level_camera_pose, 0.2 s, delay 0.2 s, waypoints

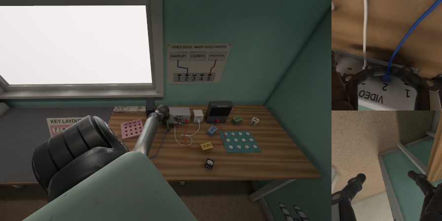R 462 655 11, 32 93 16, 16 -22 96, 85, tips 0 -52 145, 23 102 129, 0 50 147, -23 102 129. L 26 765 646, 18 92 36, -98 20 -2, 4, tips 0 14 129, 23 -97 133, 0 -7 130, -23 -97 134. Base. Head 50 44. Camera 1554, 0 70 72, 100 0 0
R615664253532593516516478596085t500500500i500500500m500500500r500500500 L507691412518592536402520498004t500500500i500500500m500500500r500500500 B500500500 E500500

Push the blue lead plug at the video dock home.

R615664253532593516516478596086i500500501m500499500r500499501 L506691410519591536402520499002t500498500i500499500r500497498 E498500
